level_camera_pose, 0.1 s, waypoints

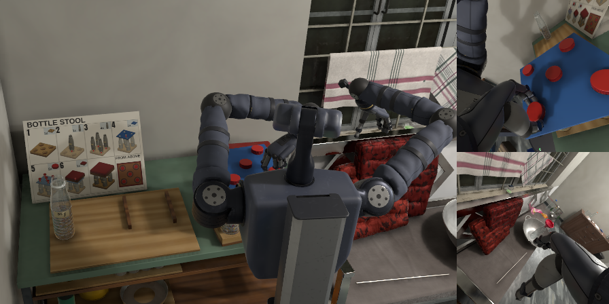R 558 952 1705, 0 100 0, 86 0 51, 96, tips 15 -12 123, 21 106 124, 4 106 125, -12 107 122, -28 104 102. L 204 1003 1501, 0 100 0, 87 0 48, 37, tips 15 -18 124, 24 -70 125, 5 -71 125, -10 -43 56, -22 -42 51. Base. Camera 1255, 3 53 85, 100 -5 0
R640738676500600500586500551096t500500500i500500500m500500500r500500500l500500500 L551751625500600500587500548037t500500500i500500500m500500500r500500500l500500500 B500500500

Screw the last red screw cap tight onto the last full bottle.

Ri500499500r500499500 L551750625500600500556500583055t500508500i500489500m500490500r500501504l500501503
